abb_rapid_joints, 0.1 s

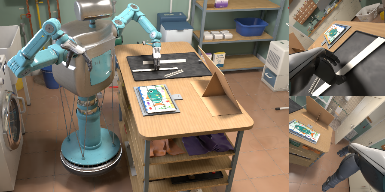R joints -2 92 65 113 110 -100 9, 360 -400 363, 0 0 -100, 92 38 0, 96, tips 15 -12 123, 21 106 124, 4 106 125. L joints 79 112 -93 130 108 -36 -45, 318 387 41, 1 0 -100, -69 72 -1, 46, tips 15 -17 125, 24 -77 126, 6 -77 125. Torso joints 240. Base. Camera 1395 -1398 1050, -47 72 -52, 83 56 2
T_ROB_R: MoveAbsJ [-2.1,91.6,65.0,112.6,110.1,-99.6,9.3], vmax, fine, tool0;
T_ROB_R: g_MoveTo 96.0;
T_ROB_R: Set_thumb [15.1,-12.1,123.1];
T_ROB_R: Set_index [21.2,105.7,124.2];
T_ROB_R: Set_middle [4.1,106.4,125.3];
T_ROB_L: MoveAbsJ [78.5,112.0,-92.8,129.9,108.2,-35.6,-44.6], vmax, fine, tool0;
T_ROB_L: g_MoveTo 45.7;
T_ROB_L: Set_thumb [15.2,-16.6,124.6];
T_ROB_L: Set_index [23.7,-77.1,125.7];
T_ROB_L: Set_middle [6.4,-77.3,125.5];
Set_torso [239.8];
Set_base [0.0,0.0,0.0];

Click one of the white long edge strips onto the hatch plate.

T_ROB_R: Set_thumb [15.0,-12.0,123.1];
T_ROB_R: Set_index [21.2,105.6,124.3];
T_ROB_R: Set_middle [4.0,106.3,125.3];
T_ROB_L: MoveAbsJ [78.4,111.9,-93.2,129.5,108.8,-35.9,-45.7], vmax, fine, tool0;
T_ROB_L: Set_thumb [15.3,-16.7,124.5];
T_ROB_L: Set_index [23.7,-76.8,125.7];
T_ROB_L: Set_middle [6.4,-76.9,125.5];
